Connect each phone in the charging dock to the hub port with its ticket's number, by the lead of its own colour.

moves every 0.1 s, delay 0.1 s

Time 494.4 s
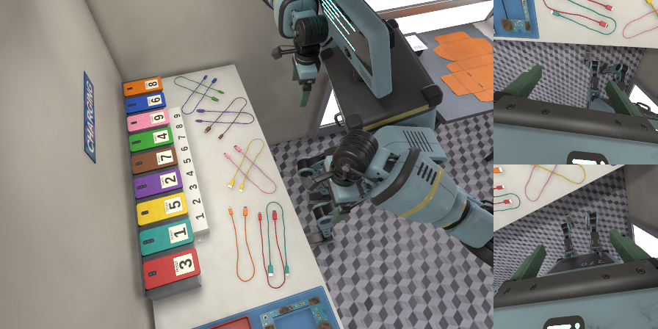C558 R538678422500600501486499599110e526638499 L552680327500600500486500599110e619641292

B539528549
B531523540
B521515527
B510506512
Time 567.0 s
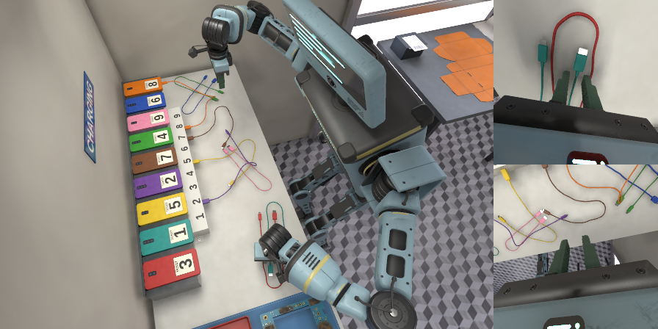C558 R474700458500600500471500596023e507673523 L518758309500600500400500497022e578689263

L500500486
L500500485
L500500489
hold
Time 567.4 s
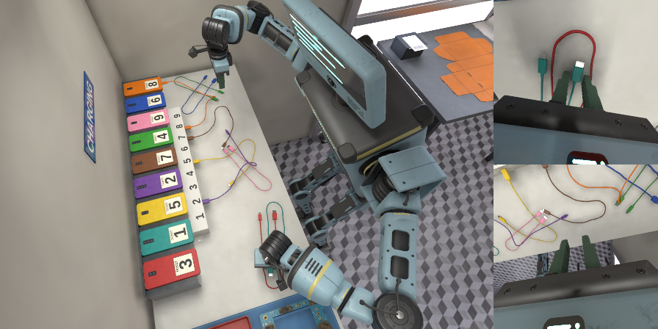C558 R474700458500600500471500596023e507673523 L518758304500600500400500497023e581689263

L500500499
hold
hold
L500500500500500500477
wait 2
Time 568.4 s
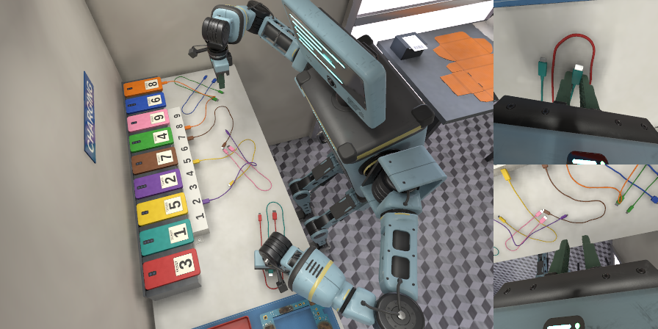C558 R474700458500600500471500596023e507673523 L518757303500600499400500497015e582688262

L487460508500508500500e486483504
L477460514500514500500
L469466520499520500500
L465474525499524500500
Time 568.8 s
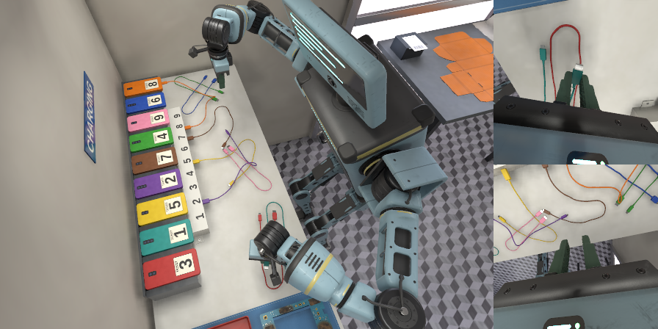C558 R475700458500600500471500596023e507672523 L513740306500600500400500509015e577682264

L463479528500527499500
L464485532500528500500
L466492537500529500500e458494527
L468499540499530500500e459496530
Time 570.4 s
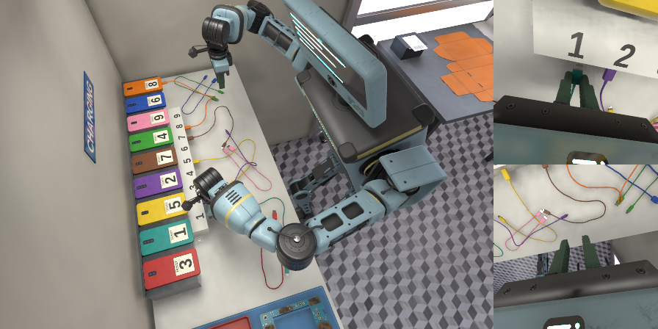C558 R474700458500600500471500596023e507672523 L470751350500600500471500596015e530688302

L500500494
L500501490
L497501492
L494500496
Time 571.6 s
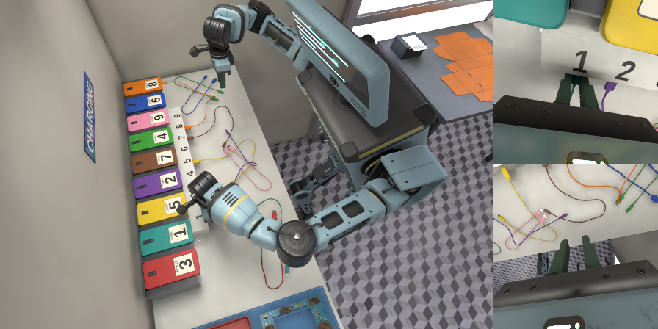C558 R475700458500600500471500596023e507672523 L467751347500600499471501596015e529689303

L501500500500500500500
hold
hold
L501500500500500500512
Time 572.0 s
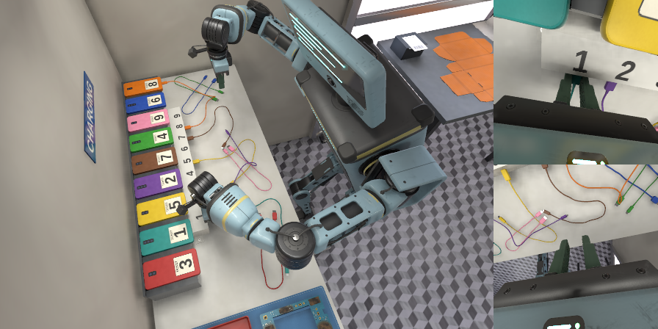C558 R474700458500600500472500596023e507672523 L467751347500600500471500596015e529688302

hold
hold
hold
L500497500
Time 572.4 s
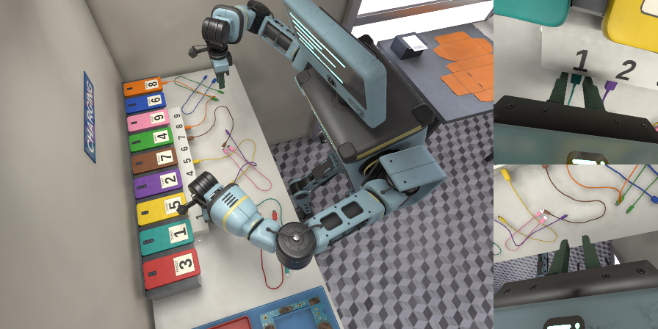C558 R474700458500600500471500596023e507672523 L467751347500600500471500596027e529688302

L500486500
L501472500
L504458501500502500500
L508453502500507500500
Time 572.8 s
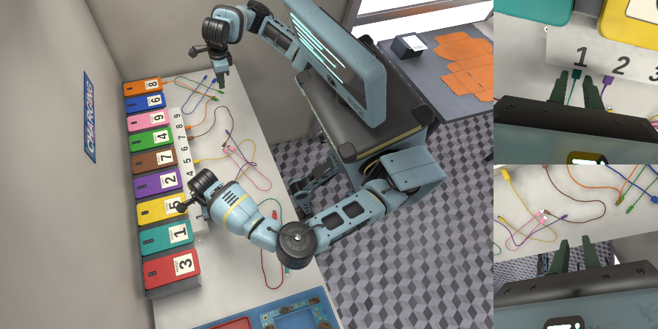C558 R474700458500600500471500596023e507672523 L467745346500600500471500596027e530685302

L518468503500521500500e507482490
L529489503500534499500e511490484
L534502503499539499500
L534508504499541499500
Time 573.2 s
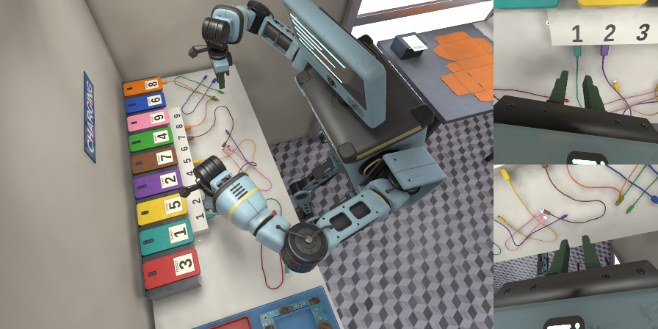C558 R474700458500600500471500596023e507673523 L475731348500600500501500600027e533678297

L534512504500541498500
L533511504500541498500
L533511504500541499500e510505488
L534511504500541499500e512503486
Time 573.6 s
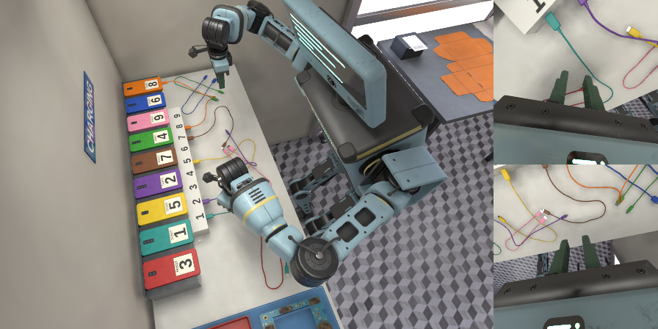C558 R474700458500600500471500596023e507672523 L490735349500600499560500580027e538681290

L534511504500541499500e510505489
L532511504500540499500e509506490
L526512503500533499500
L519513502500524499500
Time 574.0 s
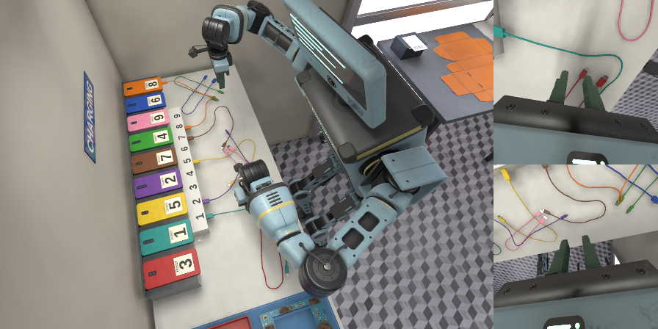C558 R474700458500600500471500596023e507673523 L505740351499600500596501529027e543683285

L511508501500513499500
hold
L500500500
hold
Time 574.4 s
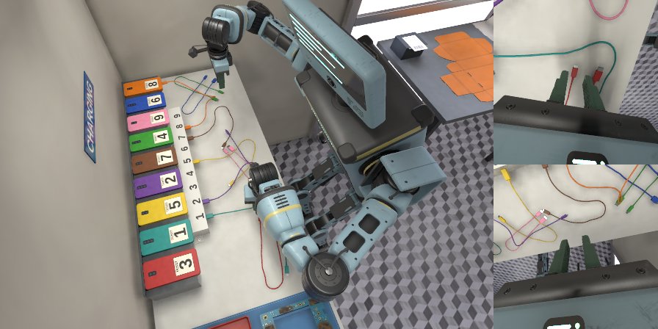C558 R474700458500600500471500596023e507673523 L510743352500600500600500507027e544685283

L500502499500500500496
L500511495500501500500
L500521490500502500500
L501528489
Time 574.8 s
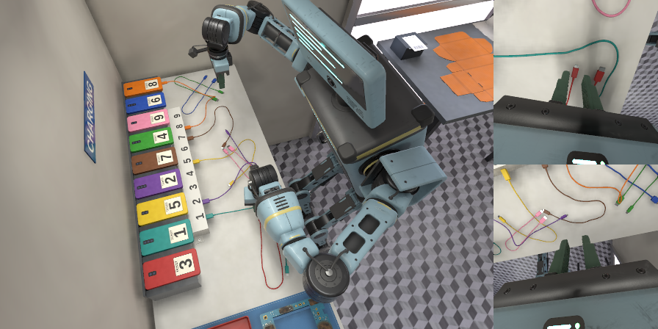C558 R474700458500600500471500596023e507673523 L510747350500600500600500506023e545686283

L501528492500501500500
L500521497500501500500
L500513500
L500506500
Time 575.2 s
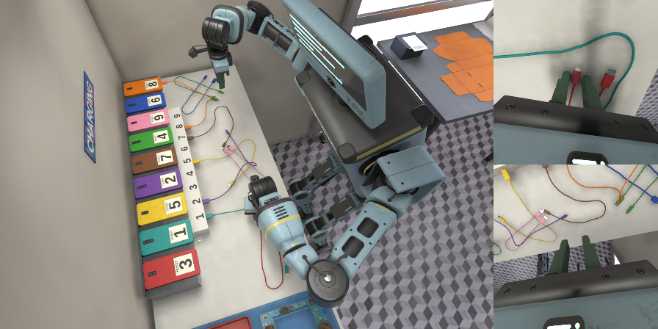C558 R474700458500600500471500596023e507673523 L510757347500600499600500504023e547692281

hold
hold
L500501499
L500500498
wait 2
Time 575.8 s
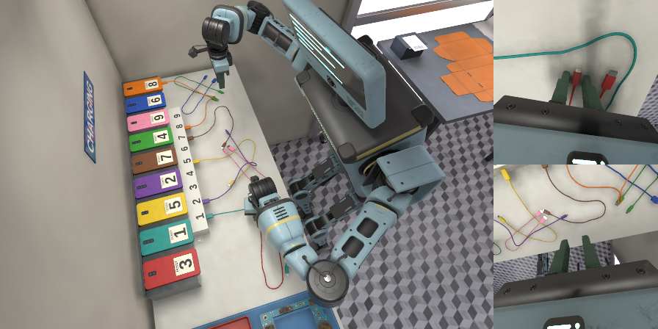C558 R474700458500600500471500596023e507673523 L510758347500600500600500504023e547693281

hold
L500500500500500500477
hold
hold
hold
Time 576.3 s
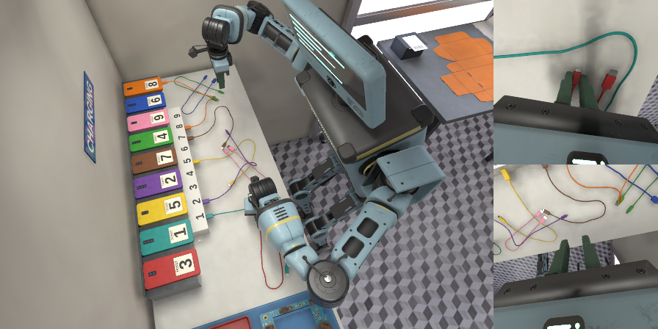C558 R474700458500600500471500596023e507673523 L510758347500600500600500504012e547693281

L500498500
L500488500e500490499
L499475499500498500500
L495466493500490500500
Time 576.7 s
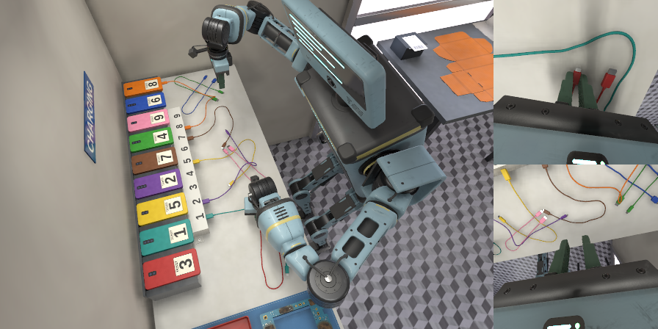C558 R474700458500600500471500596023e507673523 L510756347500600500600500504011e547691281

L489465487500480500500
L483473480500471500500
L479483475500465500500e507490495
L478487474500462501500e506491496
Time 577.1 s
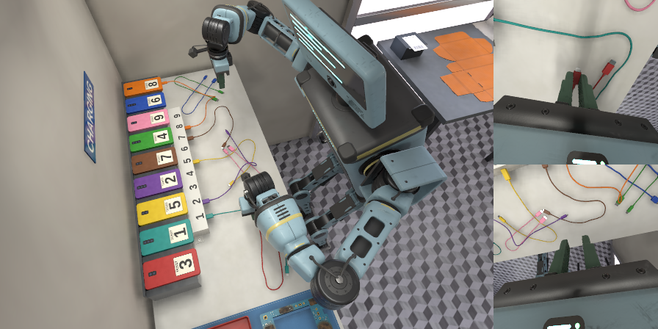C558 R474700458500600500471500596023e507673523 L506742342500600500595500532011e549684279

L478487474499461501500e504494497
L478487473500462501500e503495498
L478487474500462501500e502494499
L478487474500461501500e501493500
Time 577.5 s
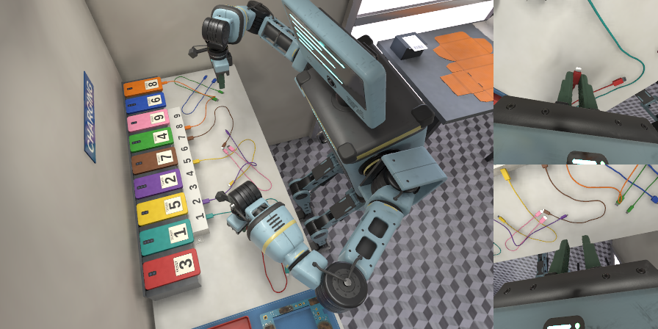C558 R474700458500600500471500596023e507673523 L496736330500600500561500579011e552681277

L478487474500462501500e498493502
L478487474500462501500e498493502
L477489474500463500500
L472497475499469500500
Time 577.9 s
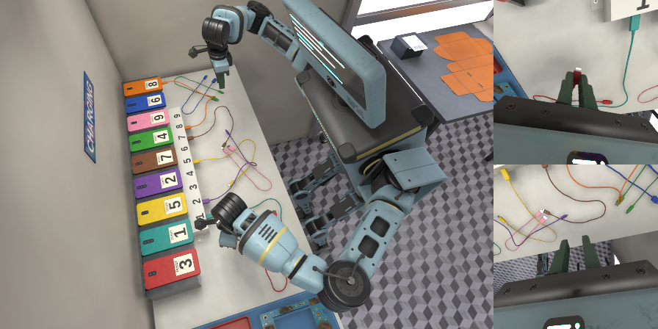C558 R474700458500600500471500596023e507673523 L486730318500600500506500600011e551678277

L467507478499478501500
L467511485499489501500
L472510490500496501500
L484506496
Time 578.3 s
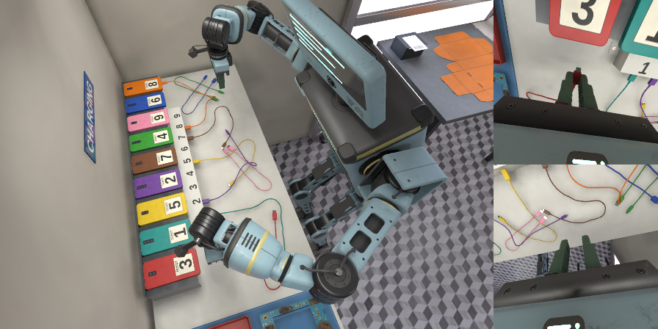C558 R474700458500600500471500596023e507673523 L473731309501600500471500596011e545680282

hold
hold
hold
L499501495
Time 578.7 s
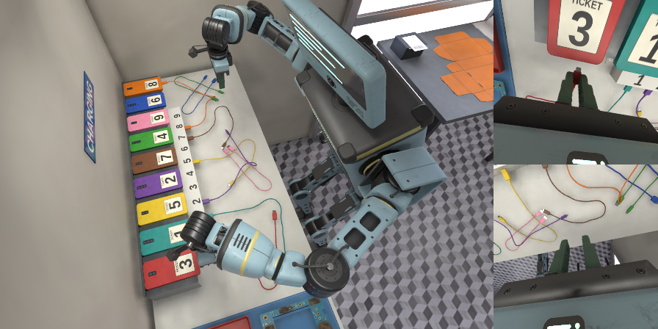C558 R474700458500600500471500596023e507673523 L469733308500600500471500596011e543681285

L498502491
L496501492
L494500496
L492500498e495496506
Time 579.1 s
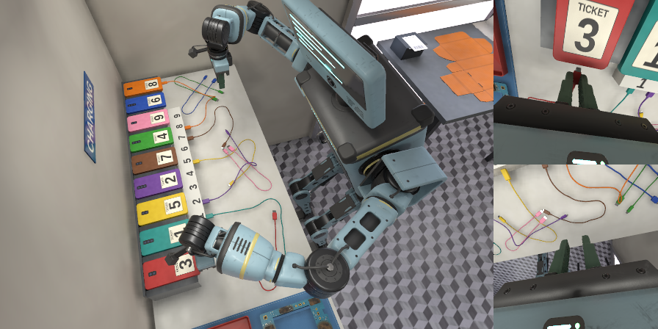C558 R474700458500600500471500596023e507673523 L468734305500600500471500596011e543681285

L490500498499500501500
L489500497499500502500
L488500496499500503500
L490500497499500503500
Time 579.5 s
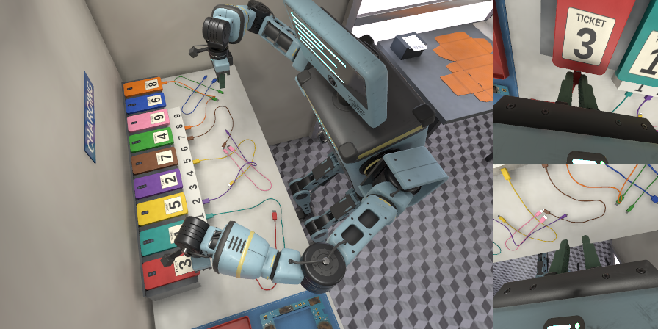C558 R475700458500600500471500596023e507672523 L466734304500600500471500596011e540680287

L492500497
L496499498499500502500
L501499500500500501500
L501499500
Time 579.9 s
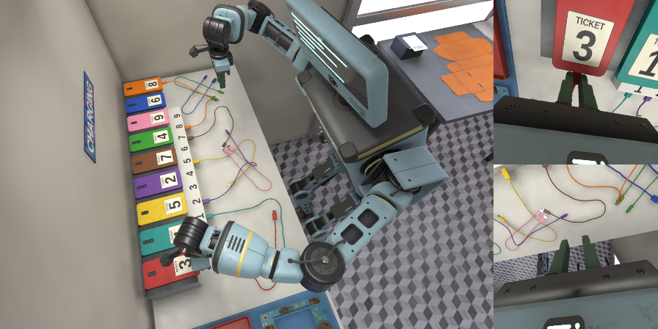C558 R475700458500600500471500596023e507672523 L466734304500600499471501596011e540680288

L501499500500500500500
hold
hold
hold
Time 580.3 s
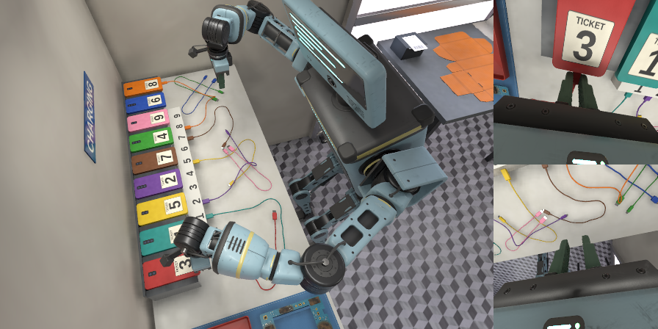C558 R474700458500600500472500596023e507672523 L466734304500600500471500596011e541680287

L500500500500501500516
hold
L500500501500500500500
hold
L501498500
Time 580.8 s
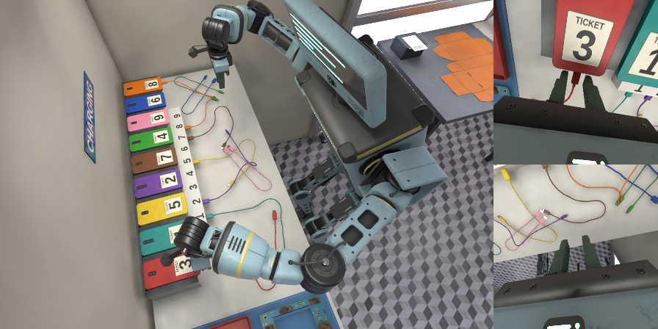C558 R474700458500600500471500596023e507672523 L466733304500600500471500596027e541680287

L504488502500502500500
L509480506500506500500
L522486517500518500500
L534498528500529499500
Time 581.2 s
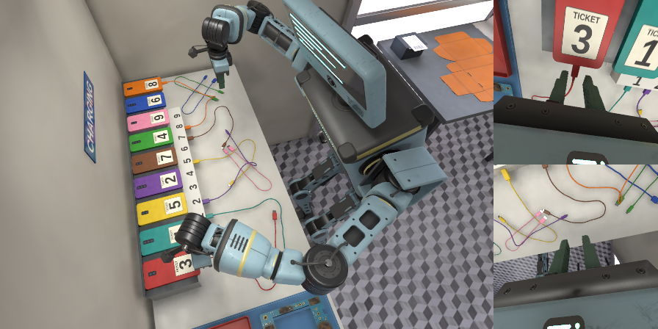C558 R474700458500600500471500596023e507672523 L468729306500600500475500597027e542678286

L539507532500534499500e516502485
L539511533500536499500e515502487
L540512533501537499500e512503490
L540512533501537498500
